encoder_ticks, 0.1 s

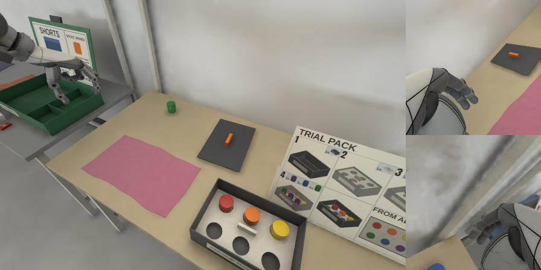R joints 84 91 -111 58 -97 63 -99, 536 -795 224, -1 2 -100, -1 -100 -2, 67, tips 12 9 134, 26 92 135, 7 93 135, -11 43 71. L joints 108 88 -103 108 118 -44 -13, 632 347 367, 0 0 -100, -71 71 0, 68, tips 12 -9 134, 26 -93 136, 6 -93 136, -11 -43 72. Torso joints 804. Base. Head -1 44. Camera 138 -4 667, 72 -2 -69, -2 -100 0
3001,3079,789,2703,945,2763,920,67,12,9,134,26,92,135,7,93,135,-11,43,71,3272,3045,873,3279,3388,1543,1906,68,12,-9,134,26,-93,136,6,-93,136,-11,-43,72,804,0,0,2048,2032,2546

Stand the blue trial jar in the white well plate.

2918,3038,788,2667,961,2681,947,67,12,9,134,26,92,136,7,93,135,-11,43,70,3272,3046,874,3279,3389,1543,1905,68,11,-9,134,26,-93,136,6,-93,136,-11,-43,72,804,0,0,2048,2032,2546
